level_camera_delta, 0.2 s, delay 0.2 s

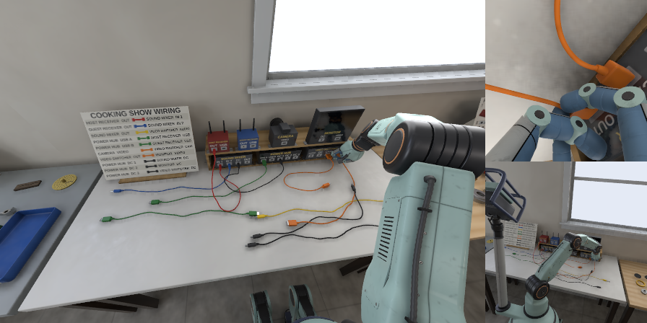R 490 571 585, 2 92 39, -14 -38 91, 13, tips 0 27 99, 8 -2 128, -8 -2 128. Base. Head -8 45. Camera 596, 0 71 71, 100 0 0

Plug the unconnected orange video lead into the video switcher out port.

R498500517501499500487t500501501i488503494m508502497 B500500500 E500500
